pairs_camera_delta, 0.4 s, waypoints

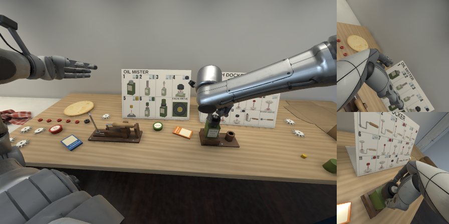R 213 29 557, -1 80 59, 89 -27 38, 28, tips 13 19 134, 17 78 136, 7 48 68, -11 47 60. L -297 -169 459, 75 -17 64, 66 15 -73, 104, tips 9 10 133, 25 -112 135, 6 -113 135, -11 -113 131. Base. Camera 493, 0 -81 -59

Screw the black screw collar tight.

R: position x=+1 y=+2 z=+0 rotation rx=-0.8 ry=+41.6 rz=+29.9 grip=-15 thumb thumb_x=+1 thumb_y=+17 thumb_z=-3 index index_x=+2 index_y=-17 index_z=-4 middle middle_x=+0 middle_y=+0 middle_z=+0 ring ring_x=+0 ring_y=+0 ring_z=+0 | L: position x=+0 y=+0 z=+0 rotation rx=+0.1 ry=+0.1 rz=+0.1 | base forward=+0 left=+0 turn_left=+0.0
